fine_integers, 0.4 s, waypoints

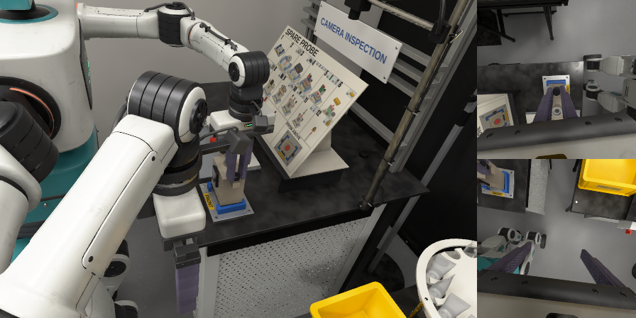R 230 -349 224, 0 0 -100, 0 -100 0, 128. L 423 -111 143, 0 0 -100, -100 -8 0, 18. Base. Camera 179 -633 653, 33 70 -63, 93 -35 9
23022,-34949,22390,-31397,0,-6,12800,42347,-11120,14271,23119,-21252,-54,1844,0,0,0

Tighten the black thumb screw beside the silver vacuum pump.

23006,-34959,22395,-31396,0,-7,12800,42340,-11131,14274,12039,-29021,66,840,-8,-3,1
